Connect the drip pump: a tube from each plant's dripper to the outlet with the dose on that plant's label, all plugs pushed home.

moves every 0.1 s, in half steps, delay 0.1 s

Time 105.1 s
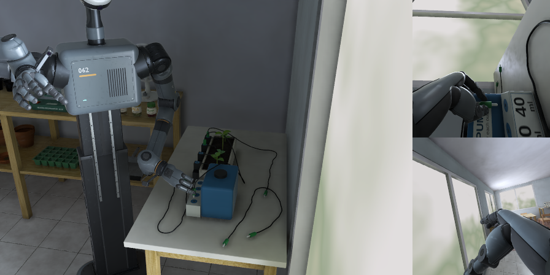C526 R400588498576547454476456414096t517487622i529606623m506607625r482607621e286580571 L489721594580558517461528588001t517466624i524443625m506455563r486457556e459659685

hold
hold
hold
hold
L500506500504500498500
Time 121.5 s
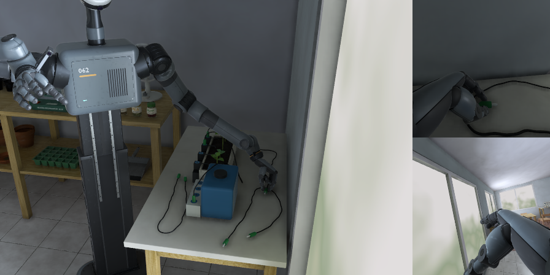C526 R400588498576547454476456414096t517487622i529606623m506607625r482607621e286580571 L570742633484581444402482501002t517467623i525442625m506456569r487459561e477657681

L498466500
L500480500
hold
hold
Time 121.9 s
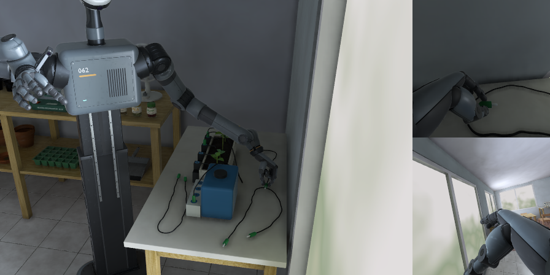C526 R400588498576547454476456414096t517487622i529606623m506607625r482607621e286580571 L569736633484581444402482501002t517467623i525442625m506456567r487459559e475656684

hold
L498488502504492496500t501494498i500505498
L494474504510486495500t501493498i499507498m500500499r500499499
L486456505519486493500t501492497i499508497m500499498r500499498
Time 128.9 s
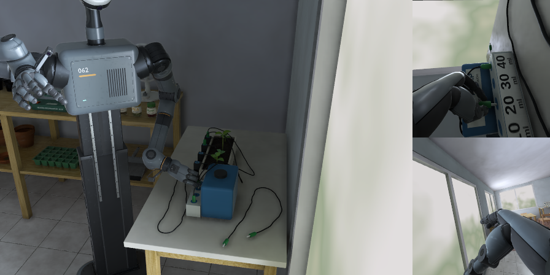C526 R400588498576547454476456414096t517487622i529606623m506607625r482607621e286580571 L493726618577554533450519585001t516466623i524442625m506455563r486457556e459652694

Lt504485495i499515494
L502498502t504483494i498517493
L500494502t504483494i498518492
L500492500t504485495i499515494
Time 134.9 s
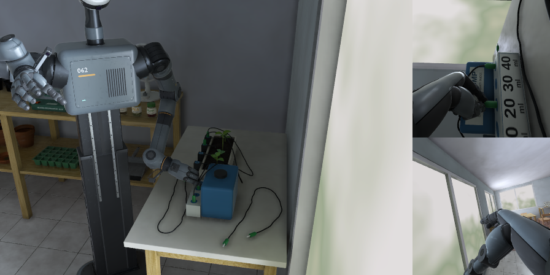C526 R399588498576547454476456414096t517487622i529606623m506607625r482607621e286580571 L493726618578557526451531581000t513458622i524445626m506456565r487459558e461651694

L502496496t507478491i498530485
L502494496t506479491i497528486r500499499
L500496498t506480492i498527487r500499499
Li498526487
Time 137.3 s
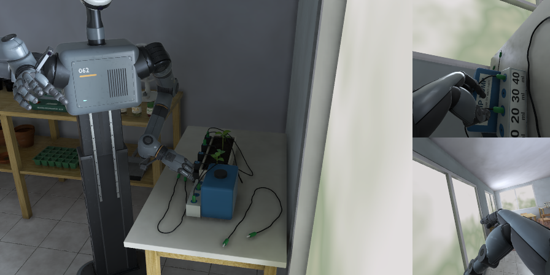C526 R400588498576547454476456414096t517487622i529606623m506607625r482607621e286580571 L484716615563573527438525574014t517474624i525433625m506456575r487460567e457647699

L477418488504462500500
L484410471502460500500
L504422444496462504500
L526442422489466509500t500497500i500502500
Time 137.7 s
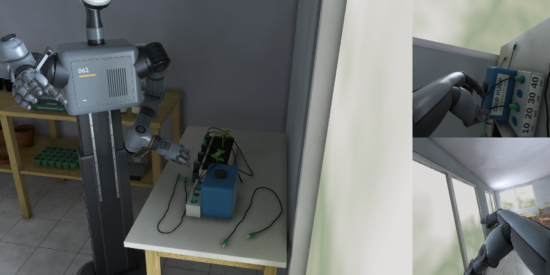C526 R400588498576547454476456414096t517487622i529606623m506607625r482607621e286580571 L480698612552573544420524555014t517474624i525433625m506456575r487460567e442652694

L543468411481476513500t500497499e486562397
L553490410473484514500t500491498i499508498m500500498r500499498e523552409
L556506414469488514500t500499500i500501500m500500499r500499500e548542425
L558518416467492516500t500494499i499506498m500500499r500500499e569534439
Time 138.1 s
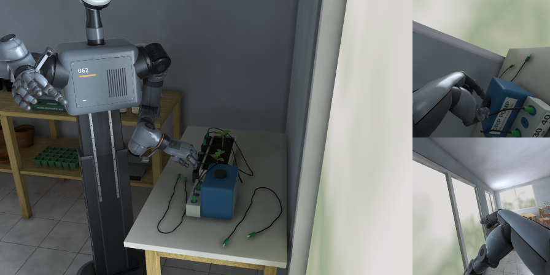C526 R400588497576547454476456414096t517487622i529606623m506607625r482607621e286580571 L488693593537584540409522536006t517469623i525437624m506456574r487460566e439665673

L558528418465492517500t500503501i500498501m500500501r500500501e584524446
L558534420466488520500t500498500i500503500m500501500e588516450
L558540422468486520500t499504501i500497501m500500501r500500501e582508450
L558548424470484520500t500503501e554506450
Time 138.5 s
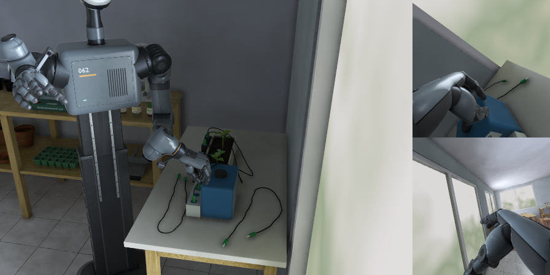C526 R400588498576547454476456414096t517487622i529606623m506607625r482607621e286580571 L501700575522595521404517523005t517469623i525438624m506456574r487459566e455671660

L557556430470482520500e528506450
L553562436470482522500t500501500e531502456
L546570441470482520500e529500462
L544578449470484520500e514500467
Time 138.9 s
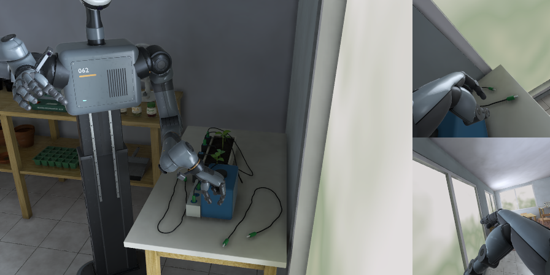C526 R400588498576547454476456414096t517487622i529606623m506607625r482607621e286580571 L512713559506600502400506507009t517471624i525436625m506456575r487460567e465672649

L533584462469484518500e499500482
L522582478469486516500
L508572495469494508500
L497558508472500498500
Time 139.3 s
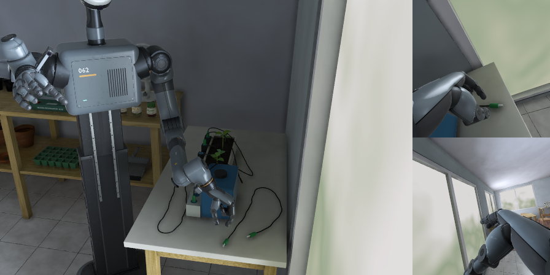C526 R400588498576547454476456414096t517487622i529606623m506607625r482607621e286580571 L518730551494598481400493496009t517471624i525436625m506456575r487460567e466672644

L493538514478502494500
L491522509486502497500
L496510506
L498504502
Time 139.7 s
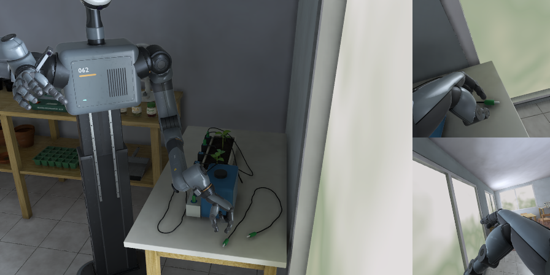C526 R400588498576547454476456414096t517487622i529606623m506607625r482607621e286580571 L517737553496595468400495497009t517471624i525436625m506456575r487460567e463672649

hold
hold
hold
L510504495498502500500
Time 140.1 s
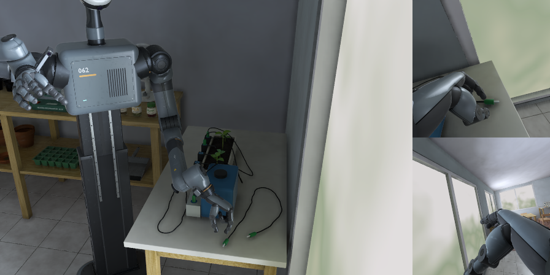C526 R400588498576547454476456414096t517487622i529606623m506607625r482607621e286580571 L517737553496595468400495498009t517471624i525436625m506456575r487460567e463672650

L523510490498502502500
L525518488498500504500
L521526490498500506500
L512526495498502504500
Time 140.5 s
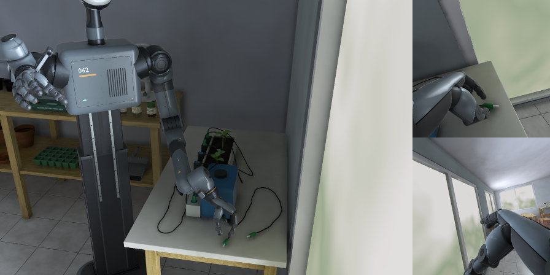C526 R400588498576547454476456414096t517487622i529606623m506607625r482607621e286580571 L521740551494594466400493498009t517471624i525436625m506456575r487460567e465672647

L504520498498502504500
L500516500
L500512500
L500510500
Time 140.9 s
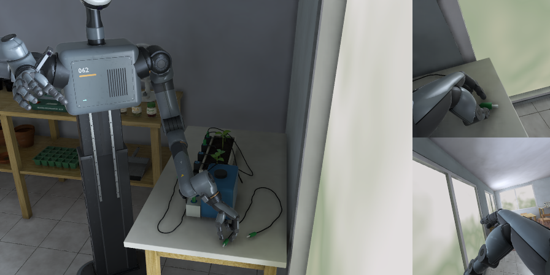C526 R400588498576547454476456414096t517487622i529606623m506607625r482607621e286580571 L522744550491593465400490499009t517471624i525436625m506456575r487460567e467672645

L500508500
hold
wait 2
L500502500
L500504500
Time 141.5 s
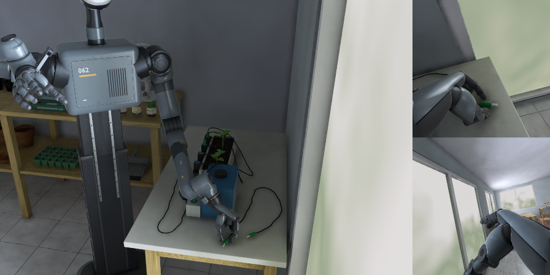C526 R400588498576547454476456414096t517487622i529606623m506607625r482607621e286580571 L522745550491593465400491499009t517471624i525436625m506456575r487460567e467672645

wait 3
L500502500
hold
L500502500
hold
hold
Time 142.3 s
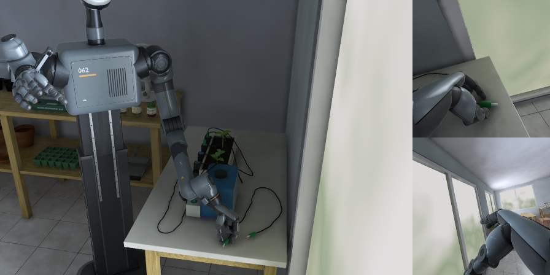C526 R400588498576547454476456414096t517487622i529606623m506607625r482607621e286580571 L522746550492593465400491499009t517471624i525436624m506456575r487460567e467672644

Lt500495500i500503500
L500500500500500502500
Lt500495500i500504500
Lt500495500i500504500
L500500500t500495500i500504500
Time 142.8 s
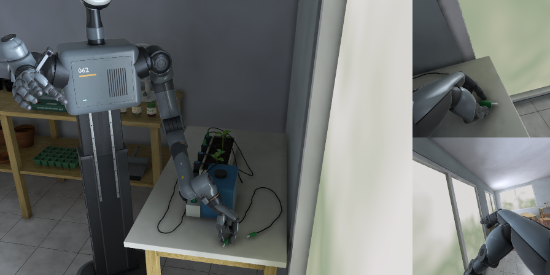C526 R400588498576547454476456414096t517487622i529606623m506607625r482607621e286580571 L522746550491593465401490499003t517467624i525439625m506456575r487460567e467672645

Lt500498499i500501499
Lt501494498i500505498m500500498r500500498
Lt501490496i499509496m500500497r500500497
Lt501494498i500505498
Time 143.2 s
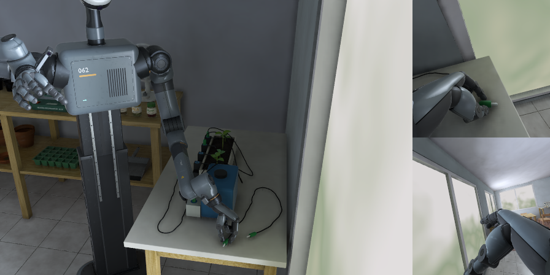C526 R400588498576547454476456414096t517487622i529606623m506607625r482607621e286580571 L522746550491593465401490499002t517466624i525440624m506456574r487460566e467672645

L500492500m500500497r500500497
L500484500t501496499i500504499m500500497r500500497
L500472502m500500497e507498511
L500464500m500500497r500500497e507498513
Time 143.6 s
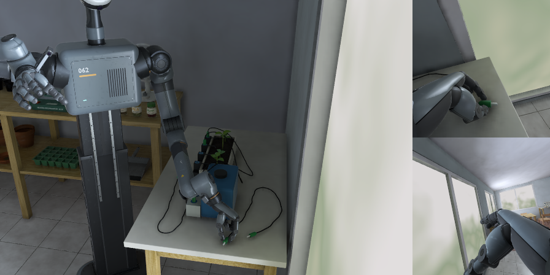C526 R400588498576547454476456414096t517487622i529606623m506607625r482607621e286580571 L522744550491593465401490499001t516466623i525440624m506456570r487459562e467672645

L500462500m500500497r500499498
L500466500
L500478502
hold
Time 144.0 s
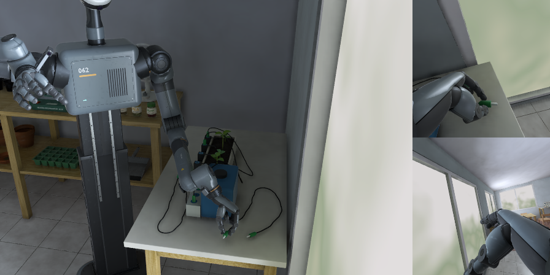C526 R400588498576547454476456414096t517487622i529606623m506607625r482607621e286580571 L522737550491593465401490499001t516466623i525440624m506456567r487459560e467672648

hold
hold
L494490498507502492500t502493498i500507498m500500499r500499499
L488476499511504485500t502492498m500499498r500499498
L478460504516506477500
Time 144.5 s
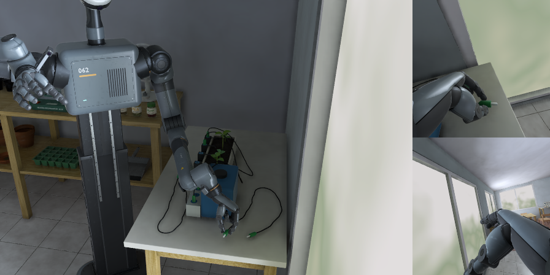C526 R400588498576547454476456414096t517487622i529606623m506607625r482607621e286580571 L522736550491593465400490499001t516466623i525440624m506456567r487459560e467672648

L471446512520508473500i499507498m500499498r500499498
L464434521520508469500t501492497i499509497
L463426533520510469500t502490497i499511496e496496534
L465426544518512469500t502488496i499512495e500492548
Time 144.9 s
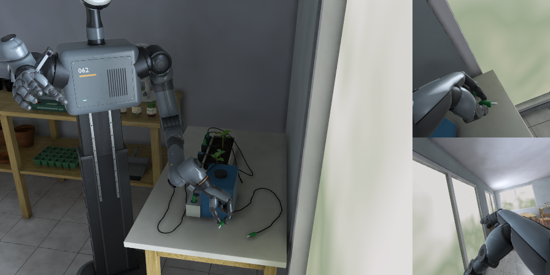C526 R400588498576547454476456414096t517487622i529606623m506607625r482607621e286580571 L517724553509597479401510505001t516465623i525441624m506455564r486457557e465672651

L468430550516516467500t503486496i499514495e504488558
L470432558514518467500t503484495i499515494
L471436562512518469500t504482493i499516493
L473440566510520469500
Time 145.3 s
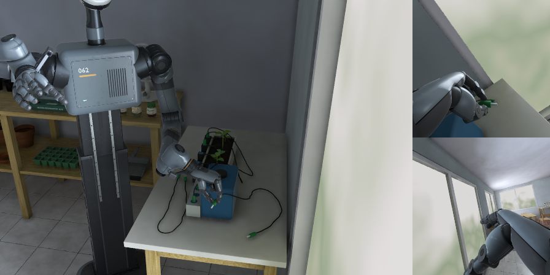C526 R400588498576547455476456414096t517487622i529606623m506607625r482607621e286580571 L510708563530595489407532519000t516465623i525442624m506455564r486457557e465669663

L475444570510522469500t504482494i498517493
L476446574510522469500e523446590
L478450577510522469500e528436588
L478454579510520467500e524428584
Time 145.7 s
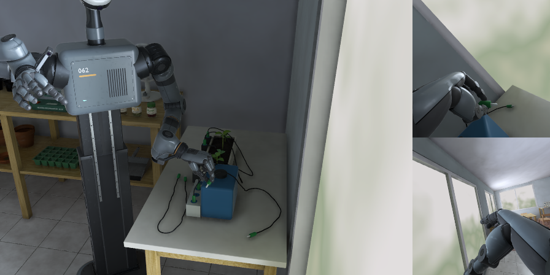C526 R400588498576547455476456414096t517487622i529606623m506607625r482607621e286580571 L505695578550586489421550535000t515464623i525442624m506455564r486457557e467660681

L478458581512516467500e520422576
L480464583514514467500
L480468583517510465500
L482476585519504465500
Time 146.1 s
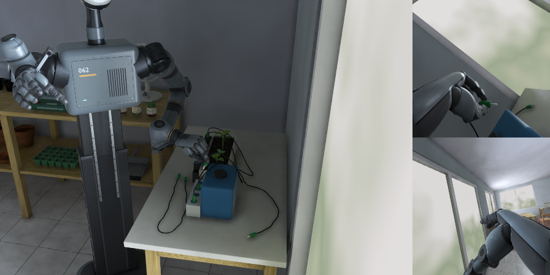C526 R400588498576547454476456414096t517487622i529606623m506607625r482607621e286580571 L501685595567573489440563550000t515464623i525442624m506455564r486457557e472644698

L482482587520498467500
L483494589520492469500
L483508589522490470500
L486528583526494472500t505482493m500500499e491478513
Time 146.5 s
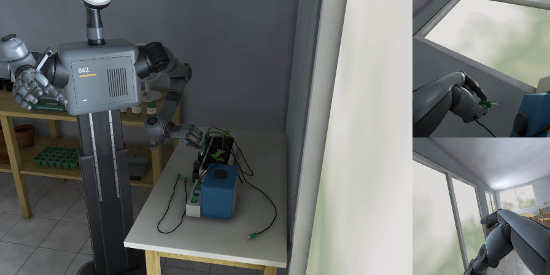C526 R400588498576547454476456414096t517487622i529606623m506607625r482607621e286580571 L498680611581558495455567559000t515464623i525442624m506455564r486457557e471631706

L487548573532502478500
L490570553535508485500
L496586534535510491500t505485495i499515494r500500499
L497592514534514495500t505487496i499513495
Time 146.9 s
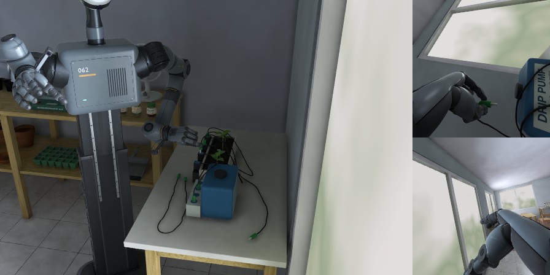C526 R400588498576547454476456414096t517487622i529606623m506607625r482607621e286580571 L495687628591542506467561572000t516464623i525441624m506455563r486457557e470628708

L498586502534516499500t505485495i499515494
L498572494532514500500t505483494i499517493
L499556492526512500500t504481493i498518492
L498536494518510501500
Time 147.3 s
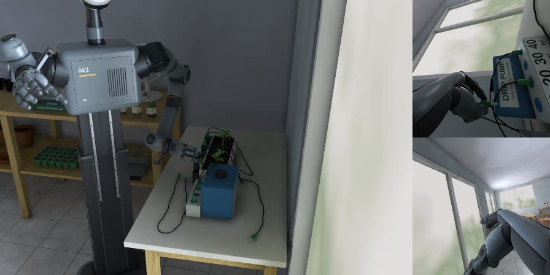C526 R400588498576547454476456414096t517487622i529606623m506607625r482607621e286580571 L494707631593536506479540589000t517465623i525442624m506455563r486457556e471634705

L500520496512506501500t504484495i499515494
L500508498t504486496i499513495
Lt504492498i500507498
hold
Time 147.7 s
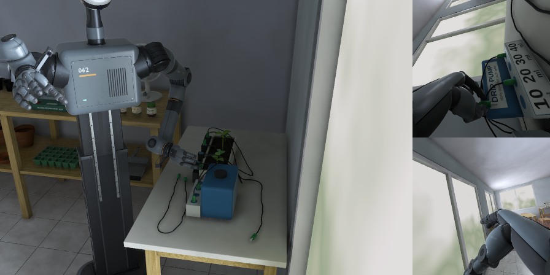C526 R400588498576547454476456414096t517487622i529606623m506607625r482607621e286580571 L494712630593535505483531593000t516465623i525442624m506455563r486457556e471636704

Li499508497
Lt502492498
hold
hold
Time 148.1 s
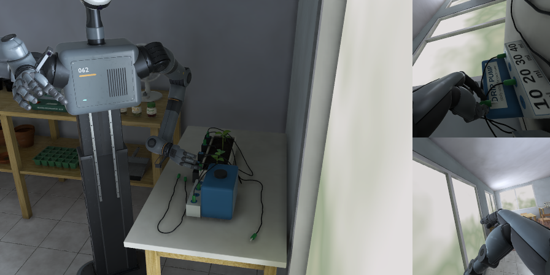C526 R400588498576547454476456414096t517487622i529606623m506607625r482607621e286580571 L494712630593535505483531593001t518466624i525441624m506455563r486457556e471636704

L502514502502500500500
L502528502
L502532500502500500500
L502532500
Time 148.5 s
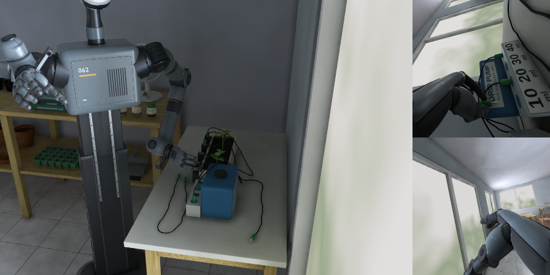C526 R400588498576547454476456414096t517487622i529606623m506607625r482607621e286580571 L494715630593535506483530594002t518466624i525441624m506455563r486457556e471637703

L502532502502500500500t501491497i499507498
L502532502
L502526500502500500500
L500516500
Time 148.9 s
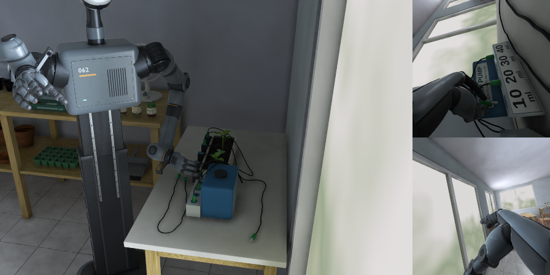C526 R400588498576547454476456414096t517487622i529606623m506607625r482607621e286580571 L495721631593535506483530594001t518466624i525441625m506455563r486457556e470642700

L500508500
hold
L500500500
hold
